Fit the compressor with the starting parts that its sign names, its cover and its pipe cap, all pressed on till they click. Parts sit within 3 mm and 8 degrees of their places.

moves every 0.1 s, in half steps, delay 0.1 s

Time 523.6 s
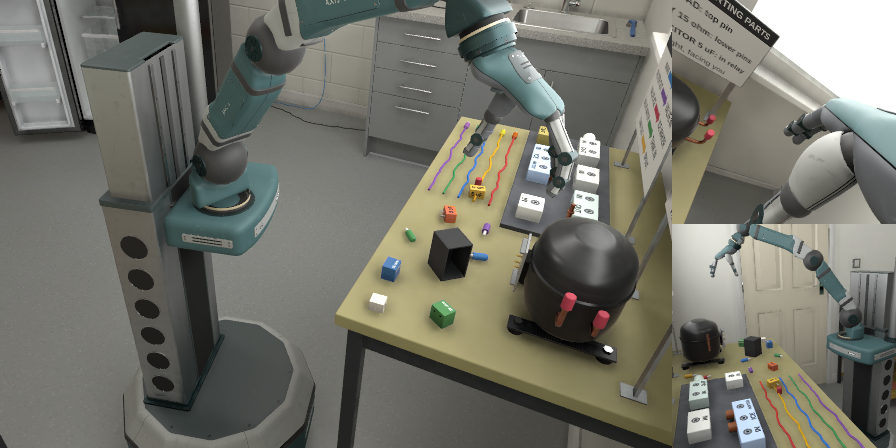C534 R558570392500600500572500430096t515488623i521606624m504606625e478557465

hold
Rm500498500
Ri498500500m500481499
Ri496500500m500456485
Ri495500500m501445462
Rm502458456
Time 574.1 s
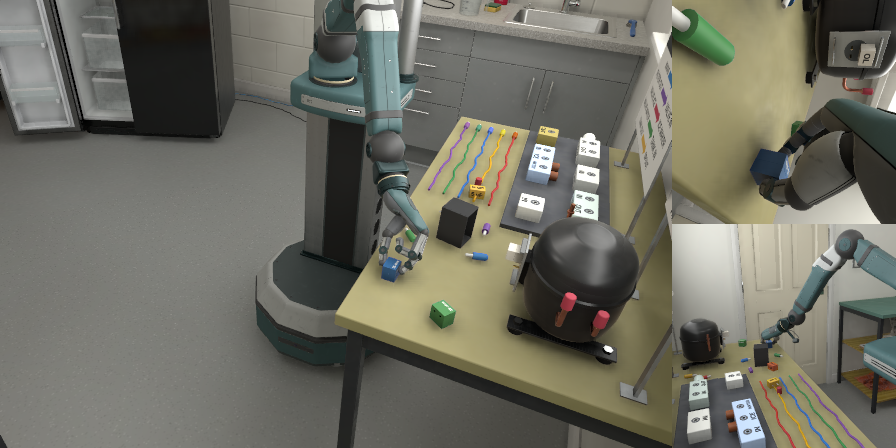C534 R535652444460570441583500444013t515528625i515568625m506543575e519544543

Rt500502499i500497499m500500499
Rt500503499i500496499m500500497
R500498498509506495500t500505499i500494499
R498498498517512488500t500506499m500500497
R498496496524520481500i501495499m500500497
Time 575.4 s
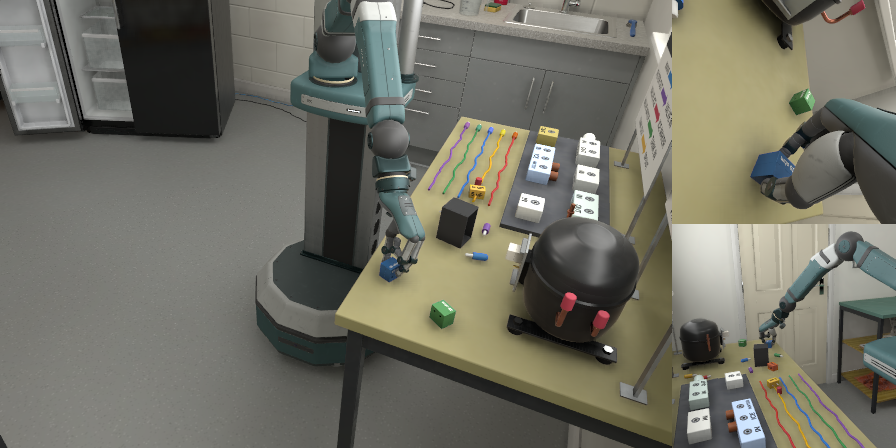C534 R535652443479597489546500411011t514529625i515567625m506544569e516546541

R494500497511538473500
R494500497507540473500
R494502497505540472500
R494502499503540472500t502505499i500495499m500500499
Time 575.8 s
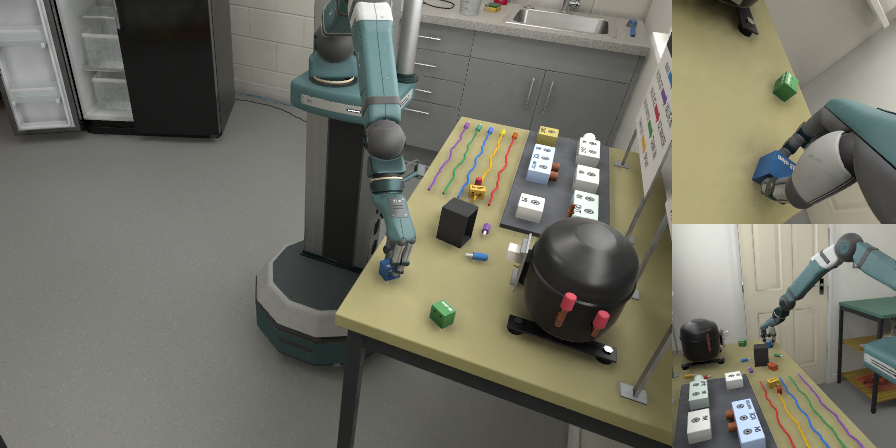C534 R535652443498600499519500402011t514529625i515567625m506544569e515546541

R494502501501538472500
R494502501499538472500
R494502501499538472500
R496504504497538470500
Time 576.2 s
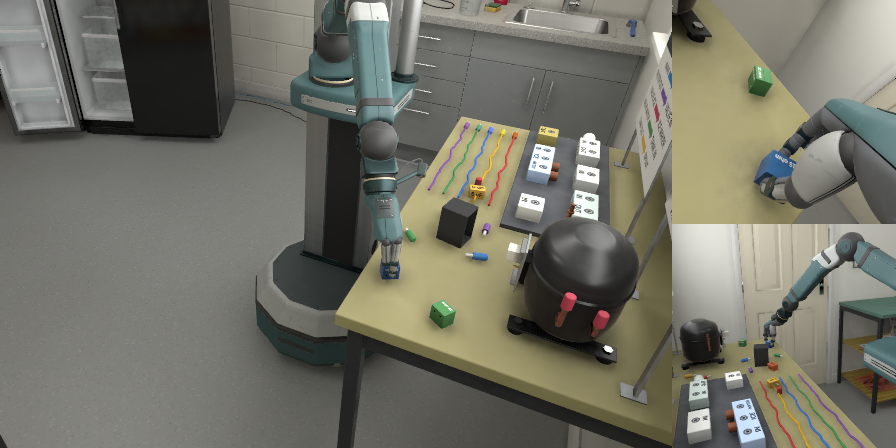C534 R534652443519598498490499401011t515529625i515567625m506544568e514545541

R496504504493538469500
R494504503489536469500
R494504503487534468500
R495506506486532466500
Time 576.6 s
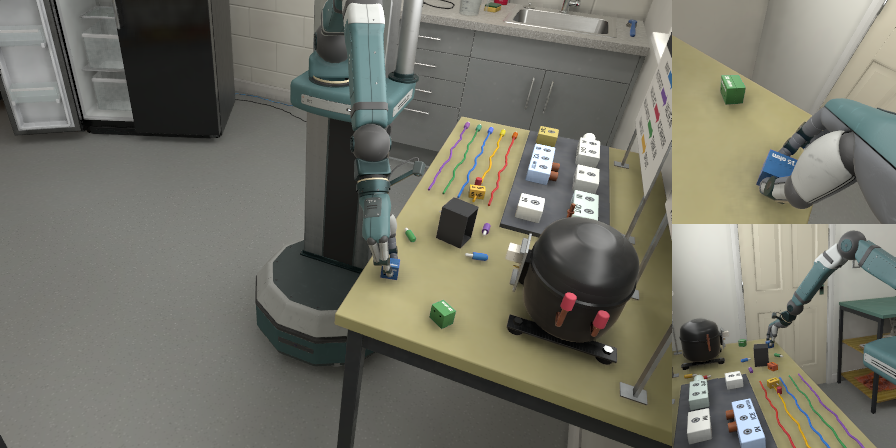C534 R534652443539591484463500407011t516529625i515567625m506544568e513544542

R495506506484530466500
R495506506480528466500
R495508506478524465500
R497508508474522465500
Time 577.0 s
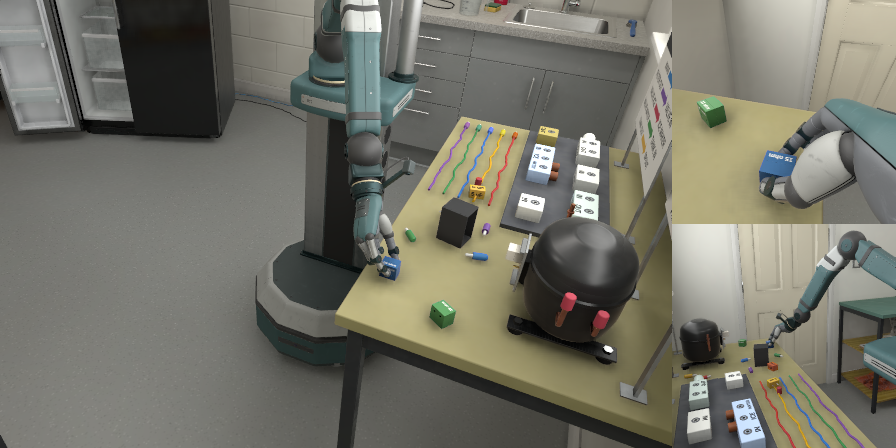C534 R534653444555575463444500417011t516529625i515567625m506544568e512546541

R497508506474518465500
R498508504477514471500
R500508504482508480500
R500504502489504489500
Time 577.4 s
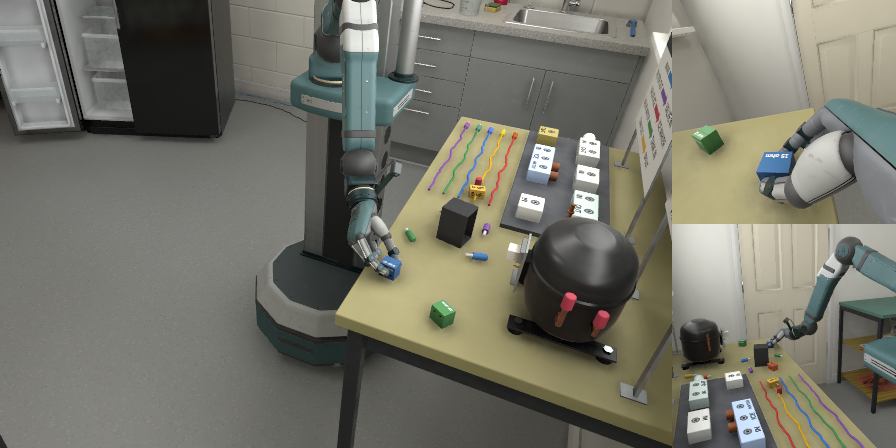C534 R533653444564553444434500425012t516529625i515567625m506544568e513551538

hold
hold
Rt499504499i500496499
R500500500t500501500i500499500
Rt500499500i500501500
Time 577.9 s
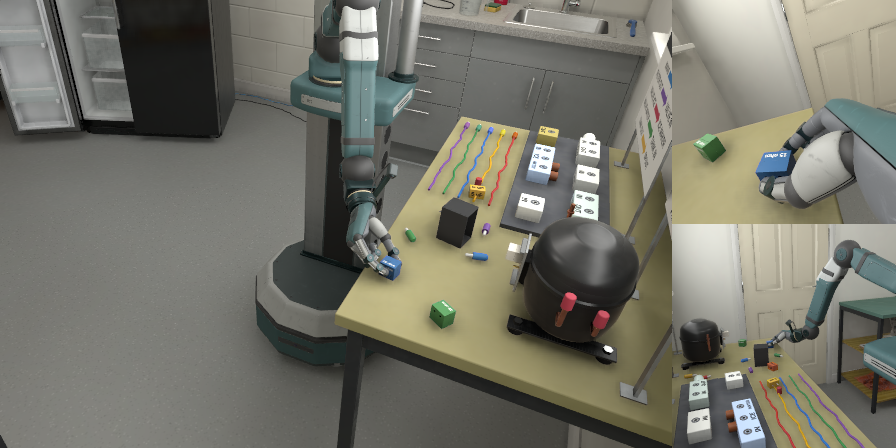C534 R533653444564550442433500426012t516529625i515567625m506544568e513552537

R498500502t500497500i500503500
R489494509500502500500t500495500i500505500
R482486516500502504500t500484499i500514500m500500502
R482478518500496516500t499487499i500510500
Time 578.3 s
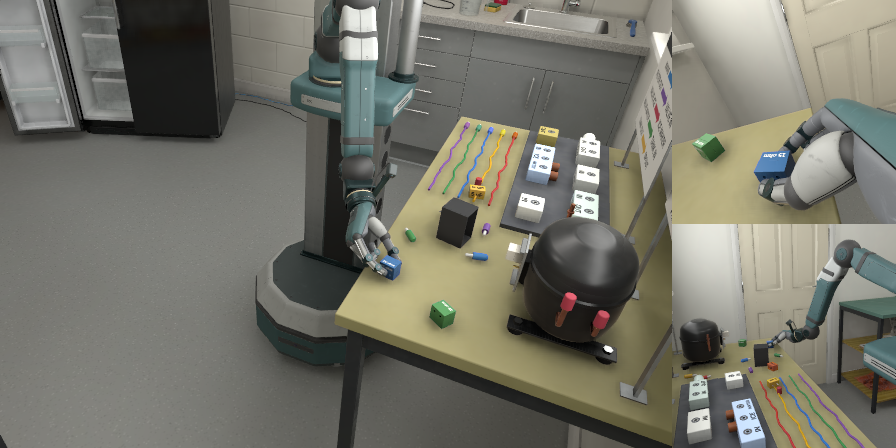C534 R532653446564550442433500426018t516525625i515572625m506544568e512550538

R484478516501490530500m500500505
R489476511500484538500
R493478507501482542500
R500476504501478544500
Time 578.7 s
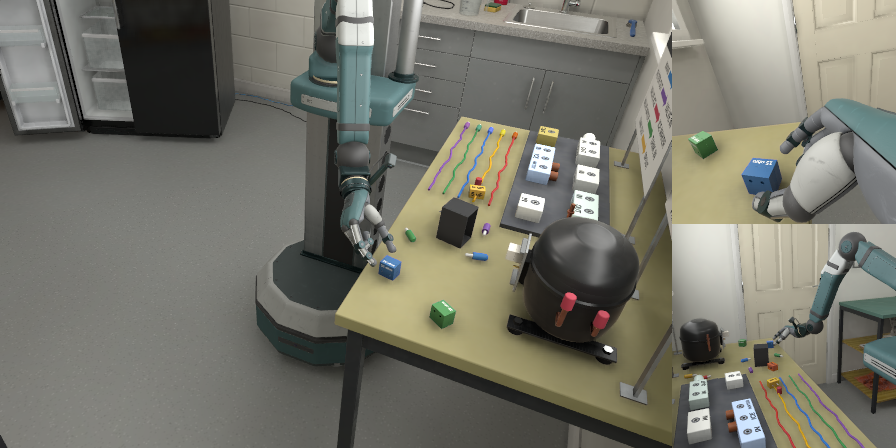C534 R529648449556564447441485421033t515513624i515580625m506543573e510543542

R504474502501476546500m500500501
R506472501501474548500
R506474501501474548500
R508474501499472548500
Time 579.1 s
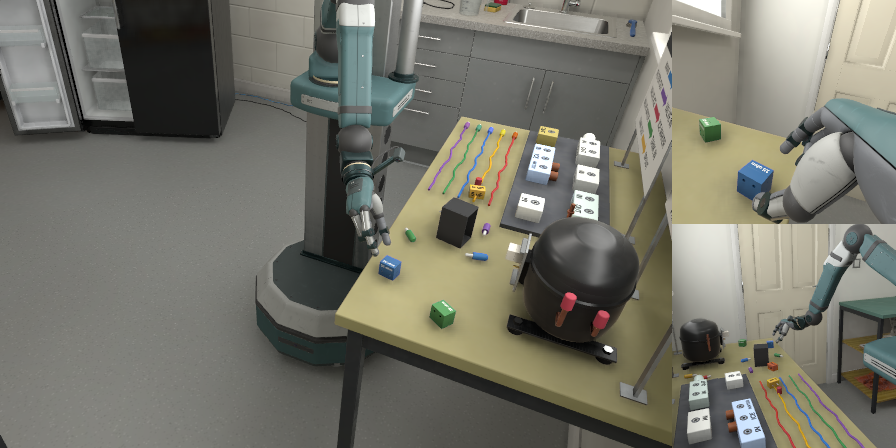C534 R529644450539581456464469412034t515513624i515580625m506543574e511537547

R510474499499472548500
R512474499501470546500
R512474499501470546500
R512476497499470546500
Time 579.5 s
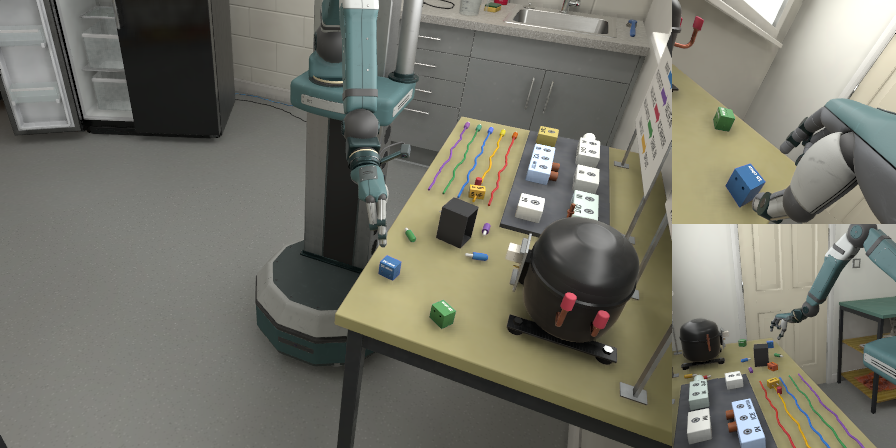C534 R530638450517591462496462408034t515513624i515580625m506543574e512533551

R514478498499468546500
R516480498499468546500
R518482500497468544500
R520496500497466544500
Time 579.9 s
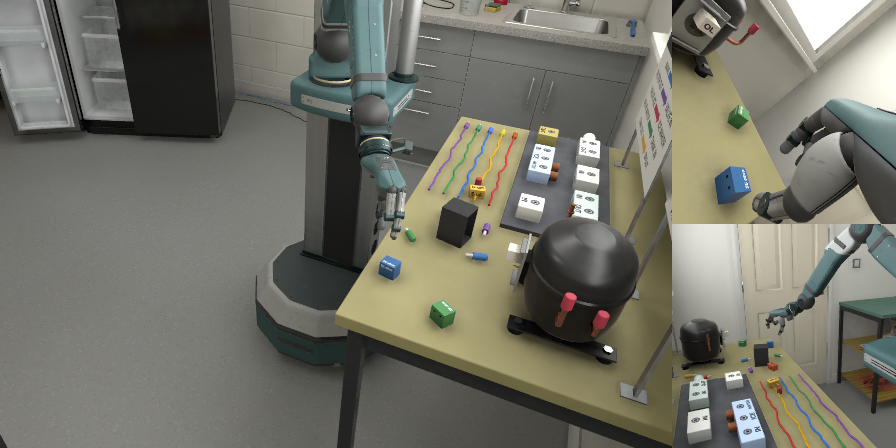C534 R532634449494592462531465411034t515513624i515580625m506543574e513531554

R522508498497466544500
R520516498497466544500
R516522502497466544500
R514522502497466544500
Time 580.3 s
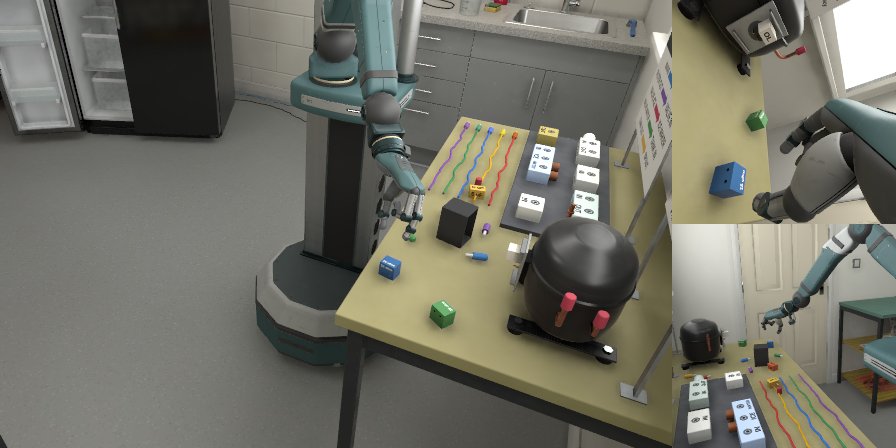C534 R535636449475586456561479424034t515513624i515580625m506543574e516532553

R512522501495466542500
R512522501496472534500
R508518501497480524500
R504508500499490512500
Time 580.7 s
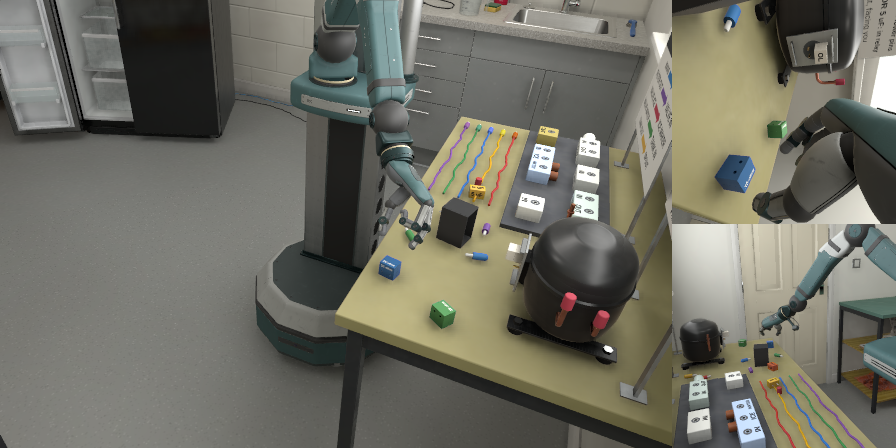C534 R537640449463576447580497440034t515513624i515580625m506543574e518535551

R502502502500496504500
hold
R500500500
R498502498t500501500
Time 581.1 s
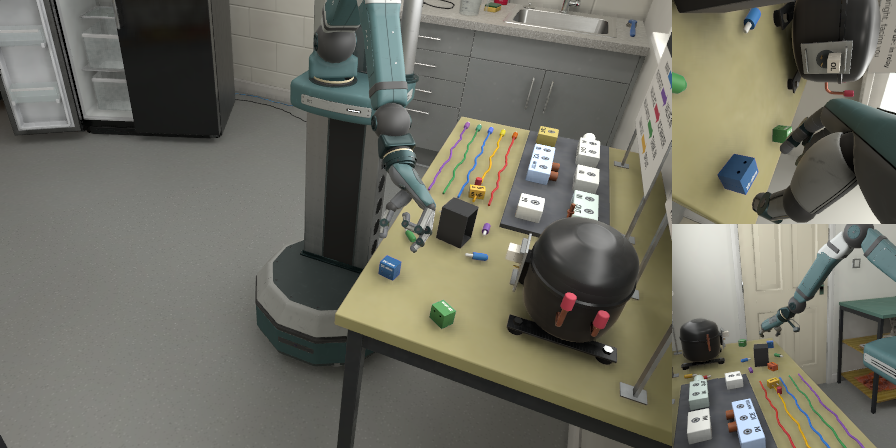C534 R537641449462574445582500443034t515513624i515580625m506543574e518535551

R495518493502504498500t500505500i500496500m500500499
R491536489504506496500t500503500i500497500m501500500
R490544485504506496500t500504500i500496500m500500499
R489544487504504498500t500499500i500499500m500500501
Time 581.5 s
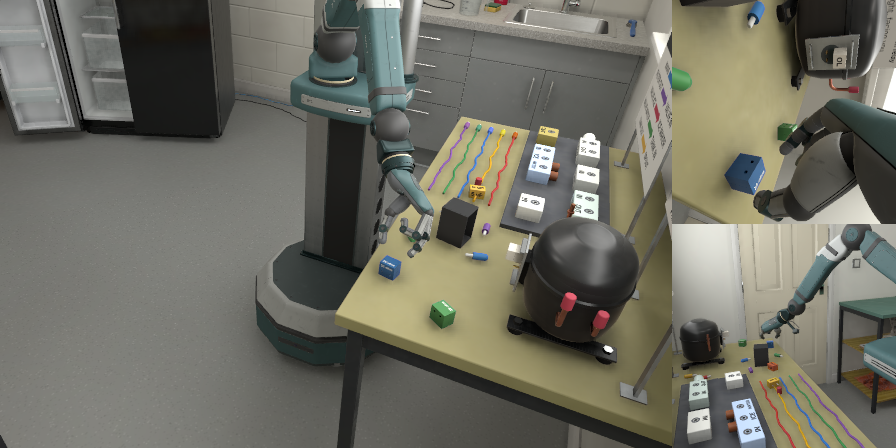C534 R536646447461576448580500441029t515516624i515577625m506543574e518539547

R493532491502502498500t500500501
R497520494
hold
R498502500500500500500
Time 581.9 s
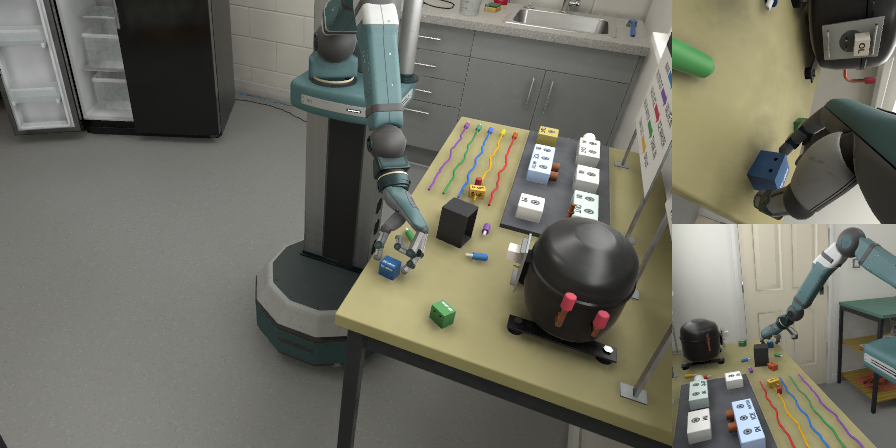C534 R535652445461577450579500439029t515516625i515577625m506543575e518543544

hold
hold
Rt500506499i500495500
hold
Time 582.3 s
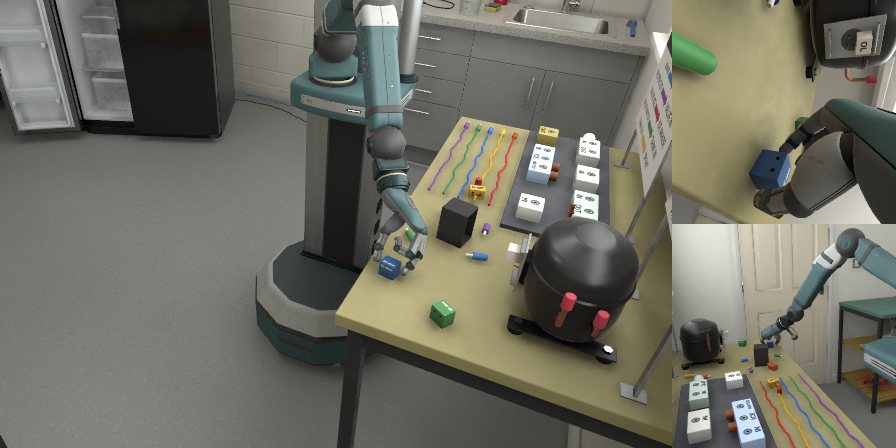C534 R535652445461577450579500439028t515517625i515576625m506543575e518543544

Rt500506500i500495500
Rt500504500i500495500
Rt500503500i500495500
Rt500504500i500495500
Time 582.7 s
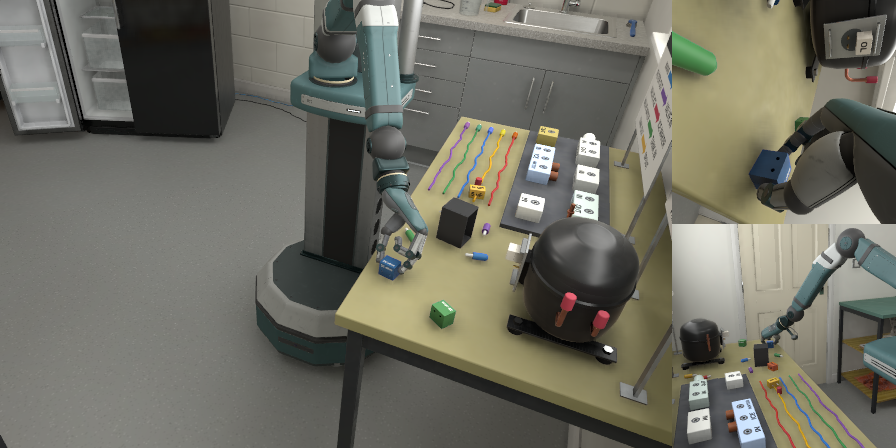C534 R535652445461577450579500439018t515523624i515570626m506543575e518543544

Rt500499500i500499500
Rt500504499i500496499m500500498
R500500500500502498500m500500497
R500498498507508493500t500505499i500495499m500500497
R500498496515514488500m500500497
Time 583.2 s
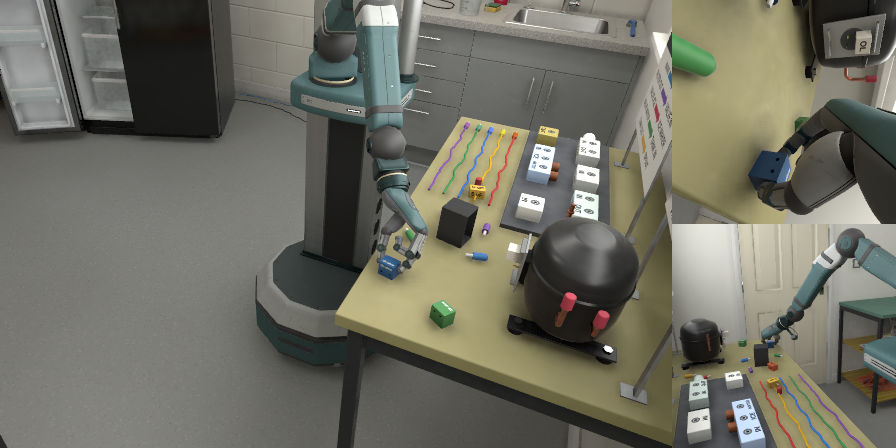C534 R535652445462579452578500437017t515524624i515568625m506544572e518543544

R499496494522522480500m500500497
R497496494527530475500m500500497
R497498494525534473500
R496498496521536472500
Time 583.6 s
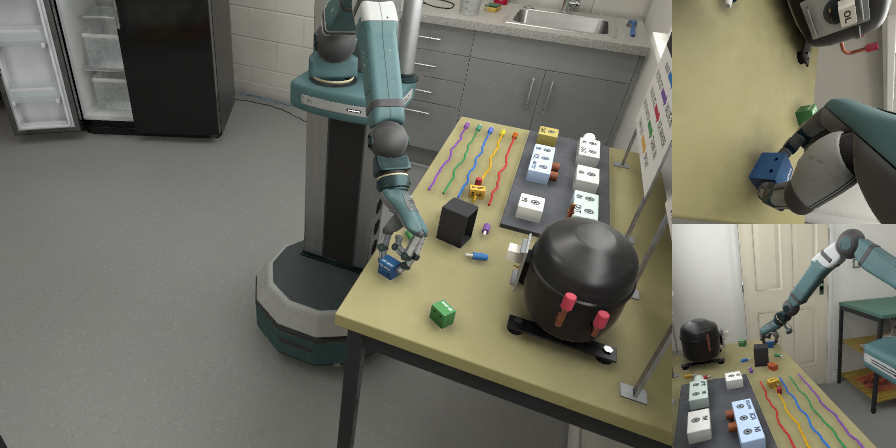C534 R535652445469591474563500423017t515524624i515568625m506544569e517544543

R496498496519538472500
R494498495517540472500
R494500495513540471500
R496500496511540473500
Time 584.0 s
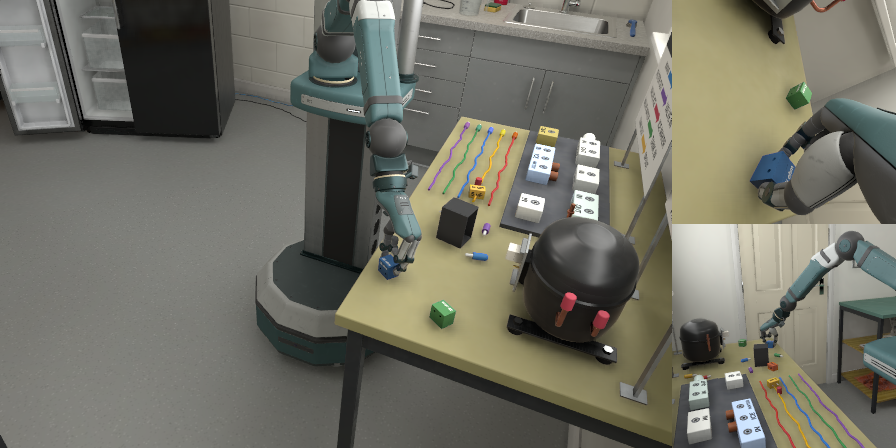C534 R534652444485599493538499408017t515524624i515568625m506544569e516545542

R496500498509540473500
R494502499507540473500
R492502501505542470500
R492502501503542470500
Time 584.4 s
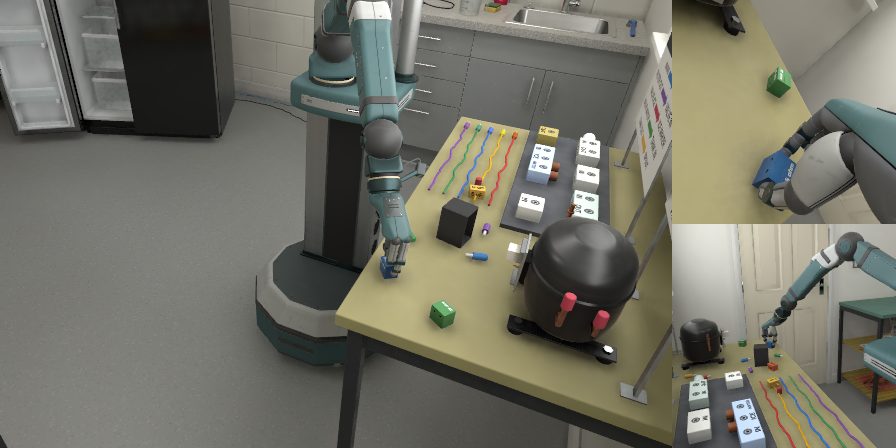C534 R534652444505600500509500400017t515524624i515568625m506544569e515545541

R494502501499540470500
R496502502497540470500
R494502501495538469500
R494504503493538469500
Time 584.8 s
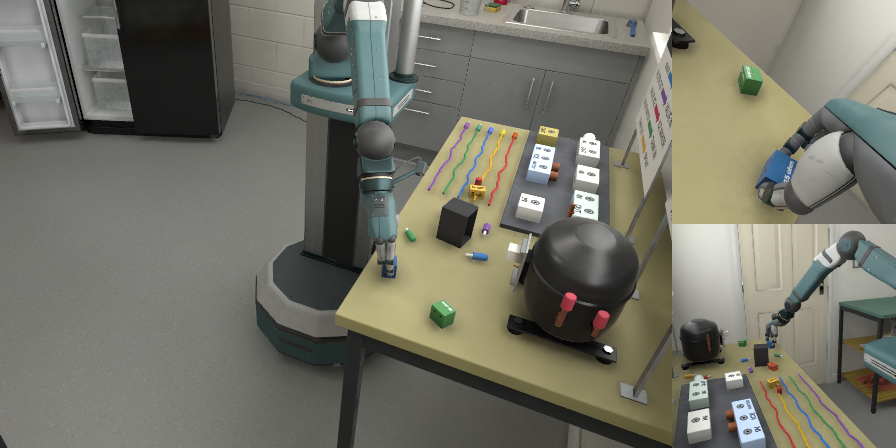C534 R534652444527596494479500402017t515524624i515568625m506544569e513544542

R493504505490536467500
R493504505488536466500
R495506506484534466500
R495506506482530464500
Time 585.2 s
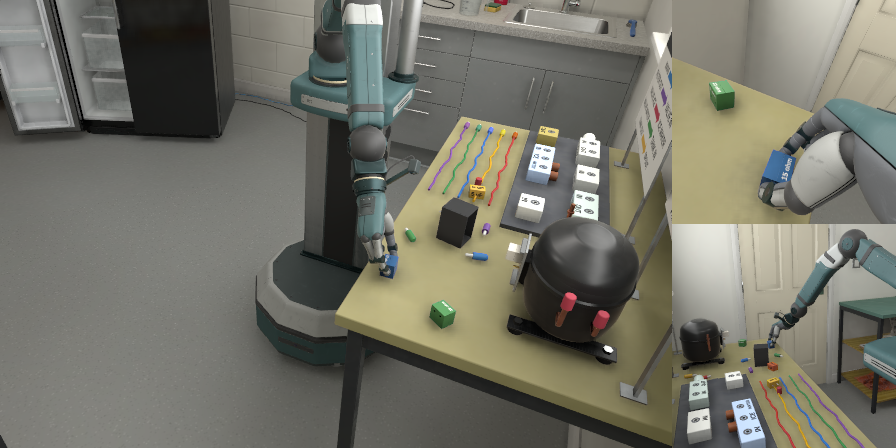C534 R533652445546585476454500411017t515524624i515568625m506544569e512543542

R495508506480528464500
R497508506476526463500
R497510506474522463500
R497510506472518465500
